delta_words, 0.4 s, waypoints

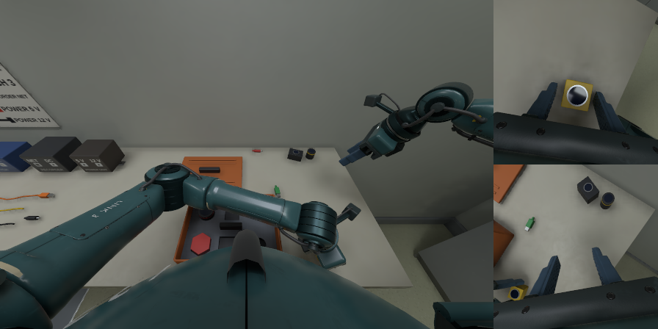R 298 327 352, -29 91 29, 69 -1 73, 52. L 202 468 145, 39 91 10, 24 0 -97, 58. Base. Head 0 46. Camera 495, 0 72 70, 100 0 0

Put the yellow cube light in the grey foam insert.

L right 0 tipaway 0 close 30 E501499
